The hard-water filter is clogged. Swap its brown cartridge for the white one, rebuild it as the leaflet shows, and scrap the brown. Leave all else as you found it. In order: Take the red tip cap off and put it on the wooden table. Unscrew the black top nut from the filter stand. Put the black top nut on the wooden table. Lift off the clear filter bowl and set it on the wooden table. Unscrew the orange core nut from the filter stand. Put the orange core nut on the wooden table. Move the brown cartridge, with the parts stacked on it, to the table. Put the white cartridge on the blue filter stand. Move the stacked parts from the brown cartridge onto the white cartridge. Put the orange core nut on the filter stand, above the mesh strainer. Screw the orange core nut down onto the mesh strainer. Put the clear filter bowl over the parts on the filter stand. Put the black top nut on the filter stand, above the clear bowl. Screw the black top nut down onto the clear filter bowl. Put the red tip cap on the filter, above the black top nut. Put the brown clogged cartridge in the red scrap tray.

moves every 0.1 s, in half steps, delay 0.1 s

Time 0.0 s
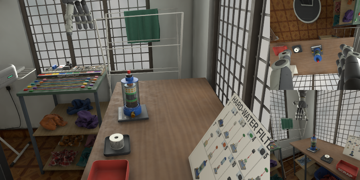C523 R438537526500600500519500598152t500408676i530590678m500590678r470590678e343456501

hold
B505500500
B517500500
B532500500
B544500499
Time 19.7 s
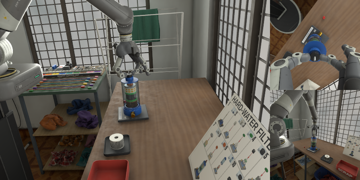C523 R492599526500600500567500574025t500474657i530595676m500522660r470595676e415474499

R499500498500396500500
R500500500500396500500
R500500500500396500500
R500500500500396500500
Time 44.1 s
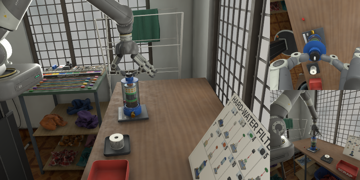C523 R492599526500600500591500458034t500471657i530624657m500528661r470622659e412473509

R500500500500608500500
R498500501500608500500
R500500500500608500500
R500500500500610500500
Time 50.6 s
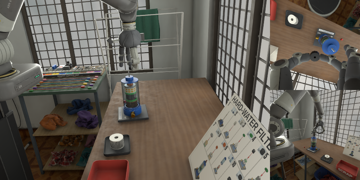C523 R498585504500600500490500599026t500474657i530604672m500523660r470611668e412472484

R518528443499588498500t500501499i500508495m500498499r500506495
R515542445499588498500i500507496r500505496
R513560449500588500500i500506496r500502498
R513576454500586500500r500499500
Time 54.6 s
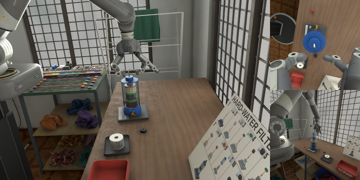C523 R493592522501600500598500521048t500463658i530623658m500535661r470624657e411471502

R490468530501494502500
R497488514
R500502504
R500506500
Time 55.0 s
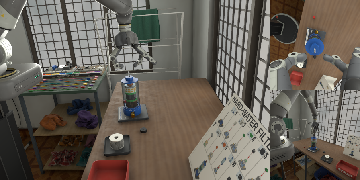C523 R492588526500600500597500523048t500463658i530623658m500535661r470624657e409470503

hold
hold
R499524498
R499548498
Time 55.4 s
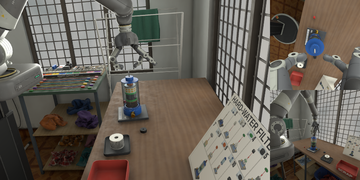C523 R492591526500600500597500523048t500463658i530623658m500535661r470625657e410471503

R500556500
R500552500
R497540499
R499524498
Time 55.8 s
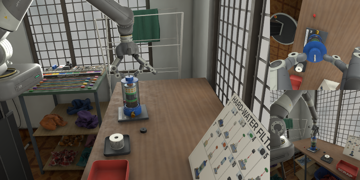C523 R491602526499600500597501523048t500463658i530623658m500535661r470625657e415475504

R500510500
R500502500
hold
hold
Rt500504500m500496499
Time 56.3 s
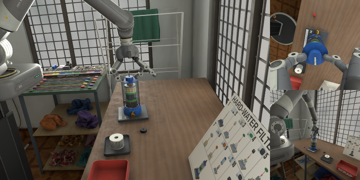C523 R491603526500600500597500523048t500463658i530623658m500535661r470625657e415475504

Rm500495499
Rm500495500
Rt500505500m500495500
Rt500506500m500495500
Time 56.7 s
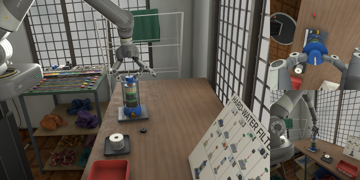C523 R491603526500600500597500523039t500467658i530623658m500529660r470625657e415475504

Rm500499500
Rt500500499i500501499m500498499
Rt500502498i500499501m500493497r500496503
Rt500505497i500495505m500488495r500493506
Rt500506497i500491507m500488495r500492506
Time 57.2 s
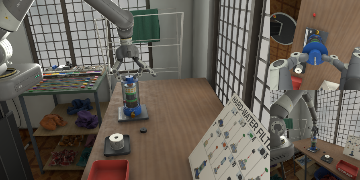C523 R491604526500600500597500523035t500469658i530622659m500527660r470622659e415475504

R500490500t500507498i500492506m500488496r500492506
R500480500i500492506r500492506
R500466500i500492505r500492505
R500456500i500492505r500492505
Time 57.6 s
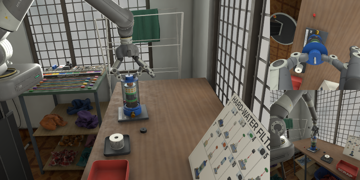C523 R491601526500600500597500523034t500470658i530612667m500526660r470612667e413474504

R499450498t500507497i500492505r500492505
R499446498i500492504r500492505
R500434500i500494503r500492505
R500418500i500496502r500493503
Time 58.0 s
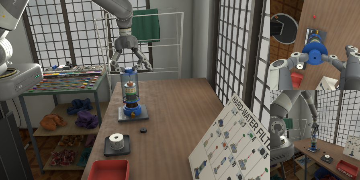C523 R491589526500600500597500523034t500470658i530601674m500527660r470602673e408470503

R500404500i500495502r500496502
R500398500
R502396499r500498501
R500400500
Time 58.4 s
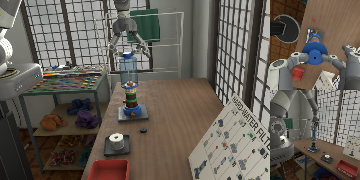C523 R492568526501600500597499523034t500470658i530596676m500527660r470597676e400465502

R500420500
R500446500
R502474499
hold
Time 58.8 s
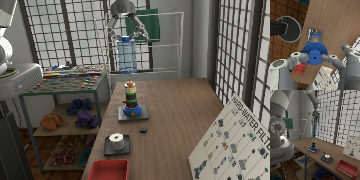C523 R492552526500600500597500523034t500470657i530595676m500527660r470595676e398463501

hold
R500494512
R502490525
R506500546500502500500
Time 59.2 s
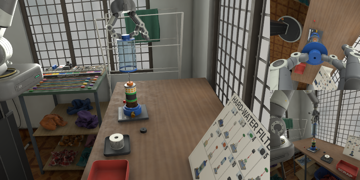C523 R492551527500600500597500523034t500470658i530595676m500527660r470595676e398464502

R508516568
R511534588500502500500
R511548600500502500500
R508560599500502500500
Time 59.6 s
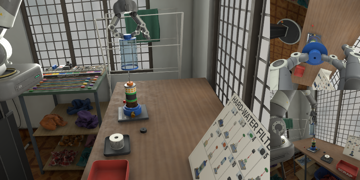C523 R494557544499600500598501522034t500470657i530595676m500527660r470595676e405469509

R509568596501504497500
R509574589
R509580585502502499500
R510588576502502499500
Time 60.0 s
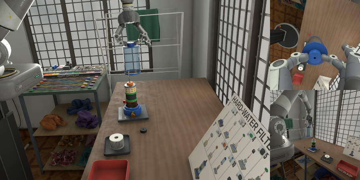C523 R496572565500600499598501519034t500470658i530595676m500527660r470595676e415479520

R509596566502502499500
R504602552502502499500
R503604538
R502596522502502496500
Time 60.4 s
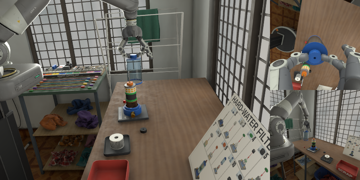C523 R498595578499600499598501518034t500470657i530595676m500527660r470595676e423491529

R502584511
R501562502
R501546497
R501528497
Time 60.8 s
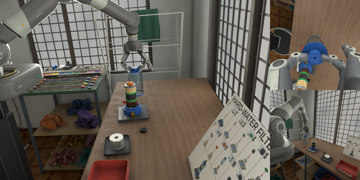C523 R498612581500600500599500517034t500470657i530595676m500527660r470595676e426497531

R501518497
R501506497500500500500
hold
hold
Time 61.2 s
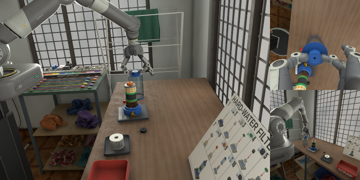C523 R498615581500600500599500517033t500470657i530595676m500527660r470595676e427498532

R500500500
Rt500505498m500491496
Rt500502500m500497499
Rt500499500m500501500
Rt500498500m500502500
R500498500t500497500m500503500
R500478500t500496500m500504500
R501454497500504500500t500494502i500514493m500506500r500514492
R499436491500522500500t500496501i500520489m500504500r500517491
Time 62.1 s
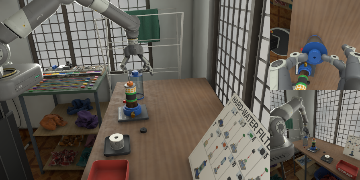C523 R498612581500600500599500517042t500466658i530596676m500531660r470596676e425496531

R496430483500542500500t500498500i500519488r500516490
R494430468500562500500i500514489r500515489
R494436454501578502500i500511492r500513490
R492448443501586502500
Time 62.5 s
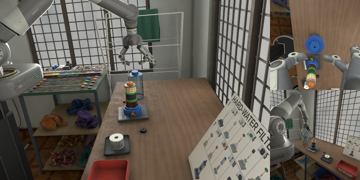C523 R497597575501600500598499478048t500463658i530618662m500534660r470617663e418486528

R493462440498586501500i500504497r500504496
R492472439498586501500r500501499
R493478436500586500500i500501499r500502498
R493484433500586500500r500503497
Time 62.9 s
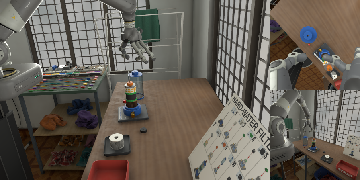C523 R496588562501600500562500422048t500463658i530624657m500534660r470622660e411478525

R493488433499586503500r500504496
R493494436499586503500
R491498434500586500500
R490500433500584500500
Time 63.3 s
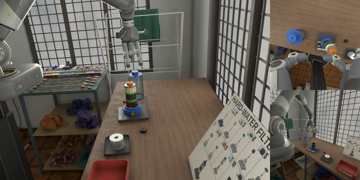C523 R494586547500600500499500400048t500463658i530625657m500534660r470622660e407474523

R492502432498584501500e484492505
R493506433498584501500
R494506438498582501500
R494504449498564501500
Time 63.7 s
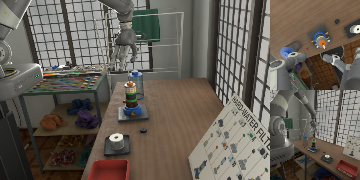C523 R492587532500600500437500422048t500463658i530625657m500534660r470622660e404473524

R495504463498542501500
R498508482500522500500
R500508496
hold
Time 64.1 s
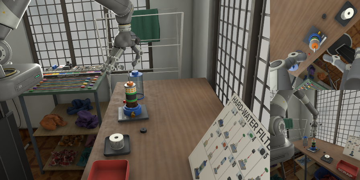C523 R491588526500600501418500443048t500463658i530625657m500534660r470622660e404473524

hold
R500500500
hold
R500504500500504500500t500503500m500497500r500503497
R500518500500528500500t500502500i500499501m500497499r500502498
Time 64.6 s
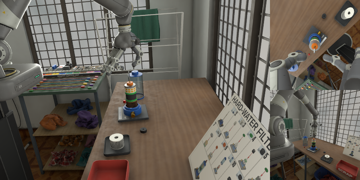C523 R491589526500600500418500443048t500463658i530625657m500534660r470622660e404473524

R501538502498552501500t500503500i500501500m500498500r500503497
R501554502498556501500t500501499i500499501m500497499r500503497
R501562502499550498500t500503498i500495505m500493497r500500499
R500562500499530498500t500501500i500500499m500500501r500505496
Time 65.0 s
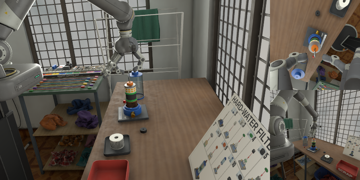C523 R491598526499600500403499476042t500466658i530623658m500530660r470620661e408478531

R499554498500510500500i500503497m500502501r500505496
R500540500r500508493
R500526500r500503497
R499512498m500501500r500501499
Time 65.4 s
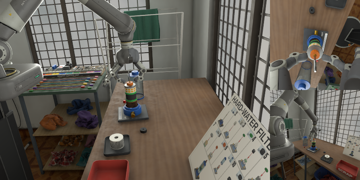C523 R491609526499600500401499485041t500466658i530625657m500531660r470625657e412483533

hold
hold
hold
Rt500506500m500495500
hold
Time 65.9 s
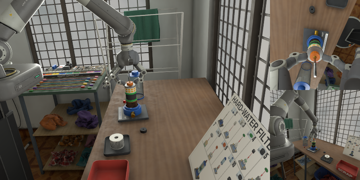C523 R491610526500600500401500485042t500467658i530625656m500531660r470625657e412483533

Rm500495500
Rt500503500m500495500
Rt500503500m500495500
Rm500499500
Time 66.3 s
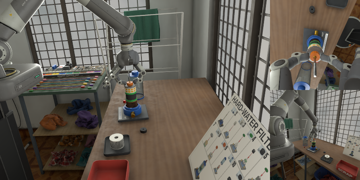C523 R491610526500600500401500485029t500472658i530625656m500525660r470625657e412483533

Rt500500499i500499501m500497499r500499501
Rt500503497i500493506m500492496r500495504
Rt500506497m500487494r500493506
Rt500506497i500492506r500493506
R500498500500474500500t500508497i500492506m500486494r500492506
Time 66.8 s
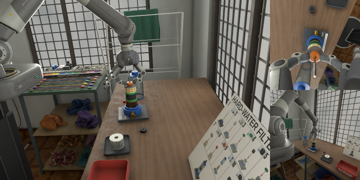C523 R491610526500600500401499485027t500473657i530619661m500523659r470620661e412483533

R500498500500426500500i500492506r500492506
R500500500500394500500i500492505r500492506
R502500499502386499500i500492505r500492505
R502498499500386500500i500492505r500493504
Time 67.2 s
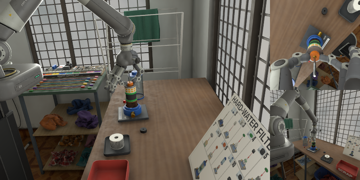C523 R491610526500600499427500431025t500474657i530609668m500522659r470611668e413480525

R500500500500386500500i500492505
R501500502501386502500i500492504r500494503
R501500502501388502500i500493503r500494503
R501500502500390500500i500494503r500494503
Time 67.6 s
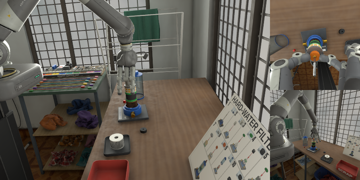C523 R491610526500600500508500400025t500474657i530599674m500522659r470602673e415478516

R501500502500392500500r500495502
R499500503500392500500
R499500503500390500500r500497501
R499500503501390502500
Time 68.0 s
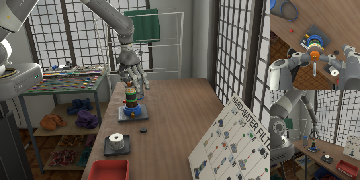C523 R491610526501600500580499440025t500474657i530595676m500522659r470596676e417477508

R498500501501392502500
R498500501500392500500
R498500501500392500500
R497500502500392500500
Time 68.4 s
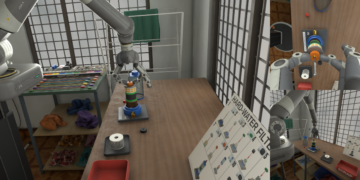C523 R492610526500600500598500521025t500474657i530595676m500522659r470595676e419478500

R498500501500390500500
R497500502500390500500
R497500499500394500500
R497500499500396500500
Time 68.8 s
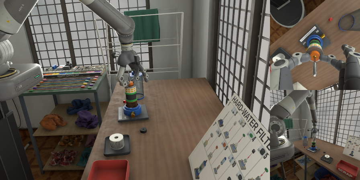C523 R492610526500600500548500588025t500474657i530595676m500522659r470595676e421480493

R497502499500396500500
R497502499500396500500
R497500499500396500500
R497500499500396500500
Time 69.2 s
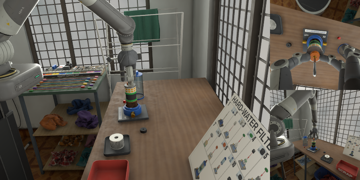C523 R492610526500600500469500595025t500474657i530595676m500522659r470595676e423482486

R499502498500414500500
R499500498500454500500
R499500498
hold
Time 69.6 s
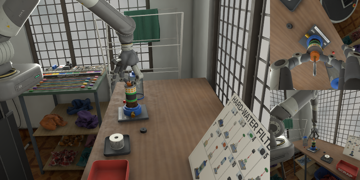C523 R491610526499600500426500568025t500474657i530595676m500522659r470595676e424483483

hold
Rt500504499m500491497
Rt500501500m500498500
Rt500499500m500501500
R499502498500508500500t500498500m500502500
R499502498500546500500t500497499m500503499
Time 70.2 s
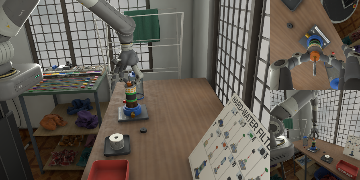C523 R491610526499600500428500570028t500473657i530595676m500524660r470595676e424483483

R500500500500586500500t500498500
R500498500500602500500t500498500
R500500500500604500500t500499500i500504498m500501500r500504498
R500500500500604500500i500516491r500515492
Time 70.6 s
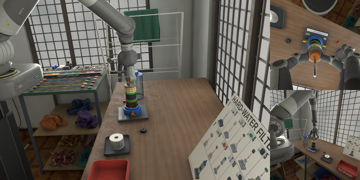C523 R491610526499600500493500600033t500471657i530595676m500526659r470596676e422481489

R500498500500604500500t500500501i500522487r500520488
R500498500499606498500i500518488r500519488
R500500500500608500500i500513490r500514490
R500500500500608500500i500509493r500509493
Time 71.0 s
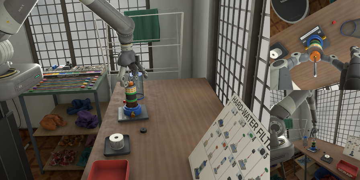C523 R491610526500600500569500572033t500470658i530618662m500527659r470618662e420479496

R500500500500608500500i500506495r500506495
R498500501500608500500m500501501
R500500500500608500500e493496526
R500500500500608500500i500505496
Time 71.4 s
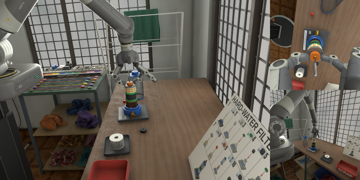C523 R491610526500600500600500495034t500470658i530620661m500527660r470624657e419478503

R499500498500608500500i500505496
R498500501500608500500
R498500501500608500500
R500500500500610500500
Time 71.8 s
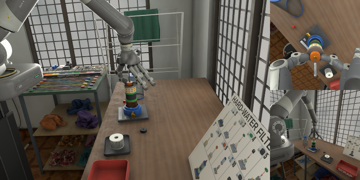C523 R491610526500600500562500422034t500470658i530624657m500527660r470624657e417478511

R500500500500610500500
R500500500500608500500
R500500500498610501500
R500500500498612501500
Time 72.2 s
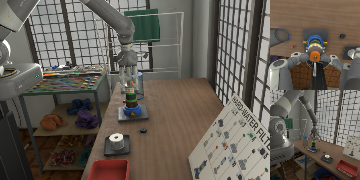C523 R491610526500600500481500402034t500470658i530625657m500527660r470624657e415479520

R500500500499614498500
R500500500499614498500
R500500500500614500500
R500500500500610500500
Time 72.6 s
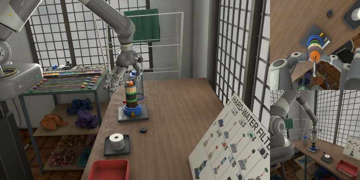C523 R491610526500600500411500454034t500470658i530625657m500527660r470624657e413481529

R500500500500572500500
R499500498500526500500
hold
hold
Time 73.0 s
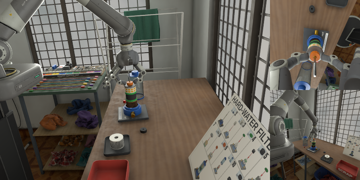C523 R491610526500600500401500486034t500470658i530625657m500527660r470624657e412483533

Rt500503500m500497500
Rt500505500m500495500
Rm500495500
R500500500500492500500t500501500m500495500
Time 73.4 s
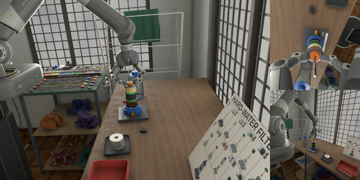C523 R491610526500600500401500485027t500474658i530625657m500524660r470624657e412483533

R500500500498450501500t500500499i500499500m500497498
R500500500500406500500t500503498i500496503m500493496r500495504
R502500499500388500500t500507497i500493506m500488494r500493506
R502498499500386500500t500507497i500492506m500487494r500492506
